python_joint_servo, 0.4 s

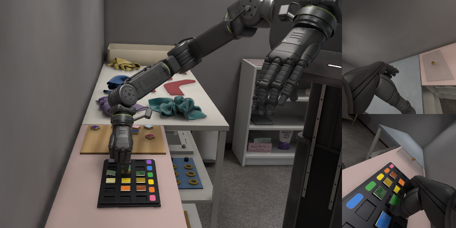R joints 4 58 -23 90 88 -50 -57, 434 -341 37, 0 0 -100, 58 81 0, 13, tips 14 20 105, 13 54 106, 6 38 53, -8 35 47, -18 35 43. L joints 133 40 -126 129 73 -63 91, 465 122 360, 0 0 -100, -100 0 0, 81, tips 13 10 103, 18 -89 104, 3 -90 105, -11 -90 102, -24 -88 86. Torso joints 798. Base. Camera 967 425 519, -64 -70 -32, -75 66 5
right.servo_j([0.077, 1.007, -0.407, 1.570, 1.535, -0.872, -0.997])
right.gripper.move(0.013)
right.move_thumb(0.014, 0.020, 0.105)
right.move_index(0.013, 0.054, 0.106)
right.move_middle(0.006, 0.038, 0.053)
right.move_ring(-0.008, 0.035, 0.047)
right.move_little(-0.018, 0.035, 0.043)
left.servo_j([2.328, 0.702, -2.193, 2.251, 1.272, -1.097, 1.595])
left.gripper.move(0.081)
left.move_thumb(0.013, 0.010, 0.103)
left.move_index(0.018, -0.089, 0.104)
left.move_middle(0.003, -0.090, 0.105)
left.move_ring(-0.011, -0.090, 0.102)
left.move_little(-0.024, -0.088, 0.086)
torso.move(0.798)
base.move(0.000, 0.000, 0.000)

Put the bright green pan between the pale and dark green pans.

right.servo_j([0.081, 0.987, -0.415, 1.544, 1.531, -0.868, -1.020])
right.gripper.move(0.000)
right.move_thumb(0.015, 0.031, 0.103)
right.move_index(0.014, 0.044, 0.102)
right.move_ring(-0.008, 0.035, 0.048)
